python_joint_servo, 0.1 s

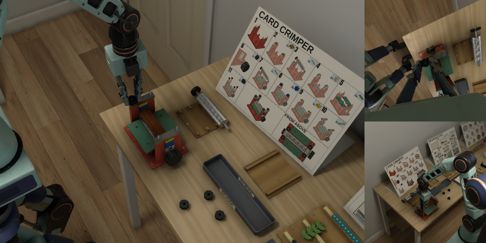R joints 13 20 17 123 -9 38 -70, 421 18 146, 0 0 -100, 99 -16 0, 24. Torso joints 376. Base. Camera 63 -766 1104, 35 51 -78, 83 -56 1
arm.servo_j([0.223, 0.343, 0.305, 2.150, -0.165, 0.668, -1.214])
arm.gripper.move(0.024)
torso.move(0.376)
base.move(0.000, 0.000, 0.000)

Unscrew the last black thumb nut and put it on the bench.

arm.servo_j([0.318, 0.345, 0.416, 2.160, -0.229, 0.666, -1.652])
arm.gripper.move(0.000)
